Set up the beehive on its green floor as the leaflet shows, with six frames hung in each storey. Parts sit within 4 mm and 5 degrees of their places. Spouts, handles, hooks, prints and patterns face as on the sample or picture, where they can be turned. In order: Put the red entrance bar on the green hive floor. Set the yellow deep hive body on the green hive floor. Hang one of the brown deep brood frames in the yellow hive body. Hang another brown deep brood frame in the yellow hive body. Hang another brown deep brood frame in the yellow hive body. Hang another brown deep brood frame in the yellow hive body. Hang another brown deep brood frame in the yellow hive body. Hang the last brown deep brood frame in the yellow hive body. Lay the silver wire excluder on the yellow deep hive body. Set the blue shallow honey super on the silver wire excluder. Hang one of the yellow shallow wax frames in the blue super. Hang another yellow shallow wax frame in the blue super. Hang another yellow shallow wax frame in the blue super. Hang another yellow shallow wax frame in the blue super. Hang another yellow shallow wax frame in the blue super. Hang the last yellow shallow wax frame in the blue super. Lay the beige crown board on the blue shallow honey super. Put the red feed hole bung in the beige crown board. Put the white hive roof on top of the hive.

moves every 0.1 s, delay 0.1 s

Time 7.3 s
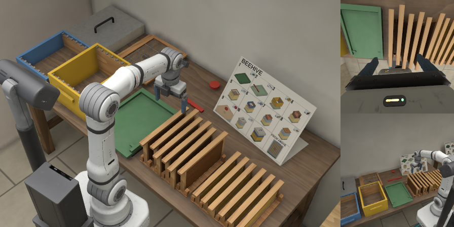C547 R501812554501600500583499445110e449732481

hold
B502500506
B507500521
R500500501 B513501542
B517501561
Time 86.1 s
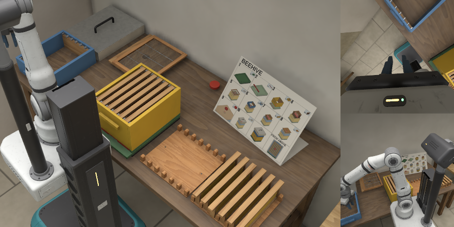C547 R331799632500600500598500517030e376701562

R552520516500508500500
R553522517500509500500
R553522517500509499500
R554522517500509499500
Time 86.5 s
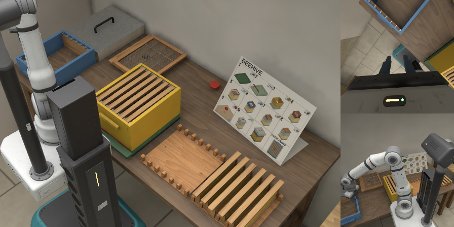C547 R352806639500600499600500506035e380701565

R554523517501508499500
R554523516501508499500
R554523516500508499500
R554522517500509500500
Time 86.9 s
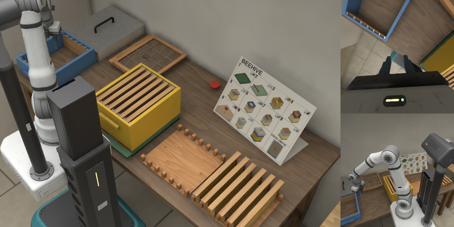C547 R374815645500600499600500494035e384703573

R554522517501509500500
R554522517501509499500
R554523517500508499500
R554523517500508499500
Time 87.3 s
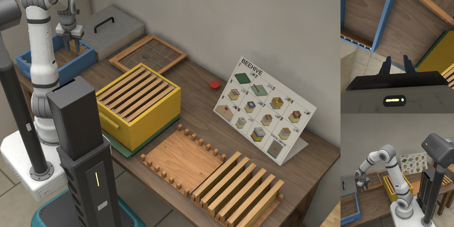C547 R395824652500600499598500481035e391707584

R554523518501509499500
R553522517501509499500
R553523517500508499500
R554523517500508499500
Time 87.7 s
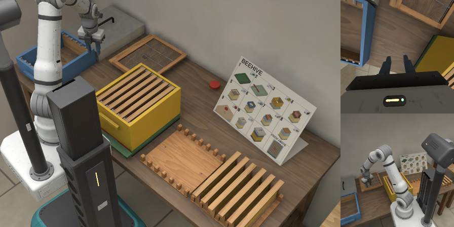C547 R417833659500600500595500470035e401713595

R554523517500509500500
R554522517500509500500
R554522517501509499500
R553522517501508499500
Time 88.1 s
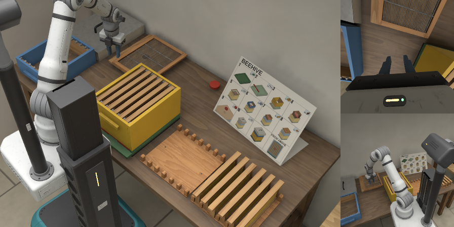C547 R439843666500600499591500458035e414723605

R553522517501508499500
R553523517500509499500
R553523516500509499500
R553522516500509500500
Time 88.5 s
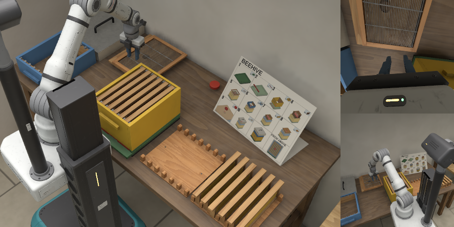C547 R461852673500600500585500447035e426736613

R553522517501508500500
R553522517501508499500
R551521516500508499500
R547520515500508499500
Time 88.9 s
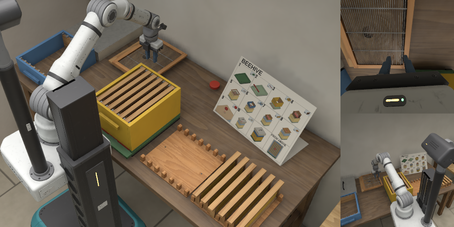C547 R483861680500600500578500438035e439754618

R534520511501506500500
R519518506
R507511503
R502504501500500499500
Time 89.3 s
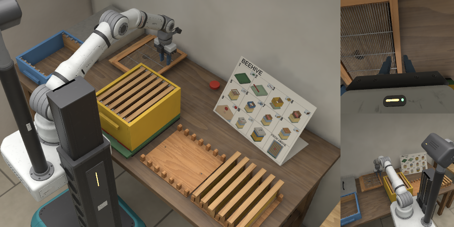C547 R495868684500600500574500432035e445766620

hold
hold
hold
hold
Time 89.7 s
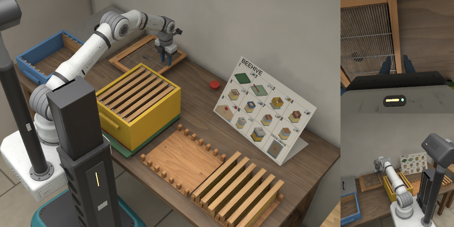C547 R495869684501600500574500432035e445766620

R499509499
R499518499
R499522499
R500518500
R500510499
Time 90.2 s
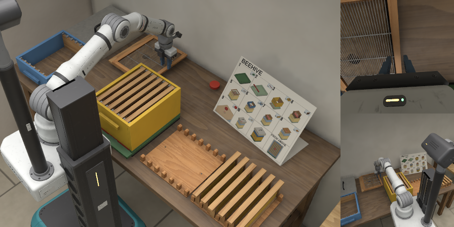C547 R495875684500600500574500432035e445770621

hold
R500502500
R500502500500500500466
hold
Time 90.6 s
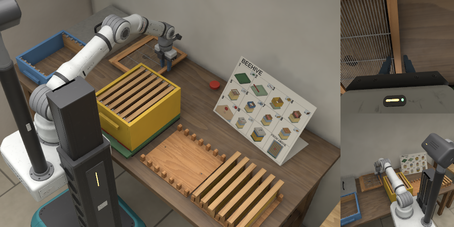C547 R495877684500600500574500432034e446771621

hold
hold
hold
hold
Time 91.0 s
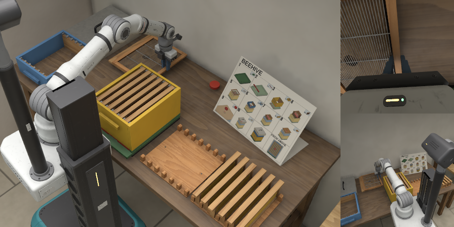C547 R495877684500600500574500433020e446770621

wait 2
R499493500497501497500
R500482500494501494500
R500468500490500490500
R500460500488500487500
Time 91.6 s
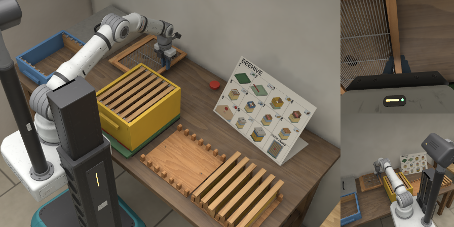C547 R495872684506600495573492432020e442767622

R500455500487500486500
R500456501486500485500
R500458501486500485500
R500461500486500485500
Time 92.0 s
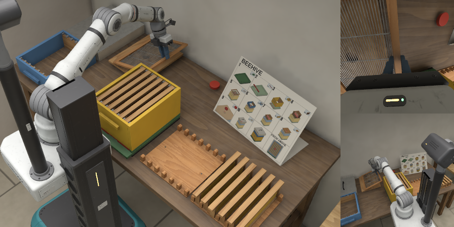C547 R495855684526593476568464436020e434763626

R500462499486500486500
R500464500486500486500
R500467500486500485500
R499467500486500485500
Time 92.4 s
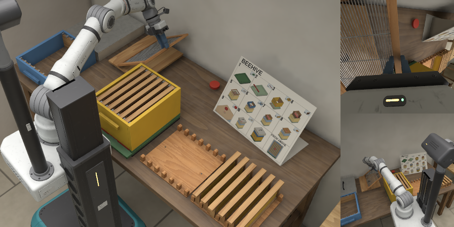C547 R495840684545579459558439446020e428765630

R499462500488500487500
R499458497490500489500
R494460481494500493500
R488465463
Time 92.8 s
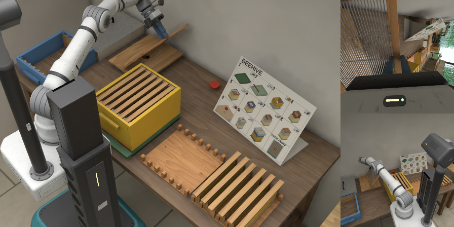C547 R494824683558562447545422457020e424761630

R484468450
R482472448
R482475448501501502500
R482474448
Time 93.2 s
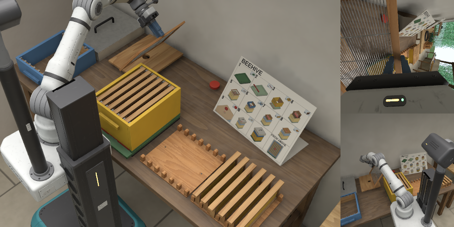C547 R488812663559561447544421458020e418735616

R482473448
R482474449
R482474449
R483474448501500502500
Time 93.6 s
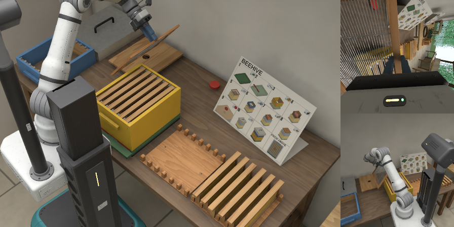C547 R481802642558562447545421458020e412718598

R483473448
R483473448
R482474449
R482476449501501501500
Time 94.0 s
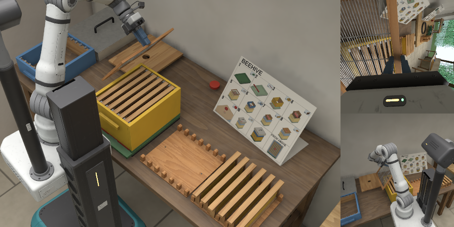C547 R475791621558563448546422457020e403706578

R482479449
R483483451
R486490461
R490496473
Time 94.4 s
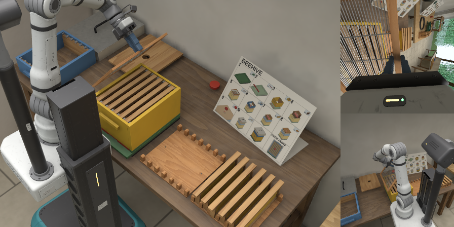C547 R468783600558563448546423457020e394700559

R496499487
R499499496
hold
R500500500501500501500
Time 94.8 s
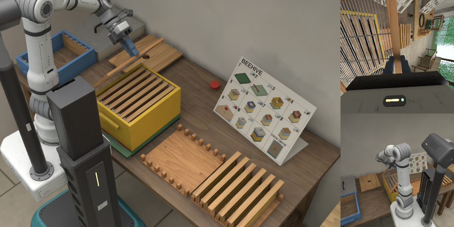C547 R466783595557563448546423456020e393700556

hold
hold
R503508497502500502500
R507518492504500505500
